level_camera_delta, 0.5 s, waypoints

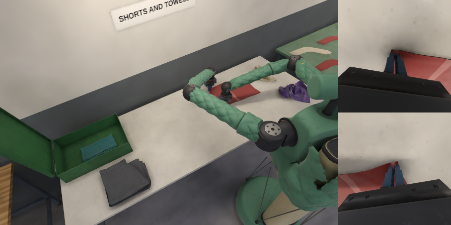R 337 1302 1190, 0 100 0, -91 0 -41, 6. L 241 1302 1404, 0 100 0, 92 0 40, 6. Base. Camera 1317, -8 75 66, 99 11 0

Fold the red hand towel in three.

R507503503499501500501 L507503503500501500501 B500499500
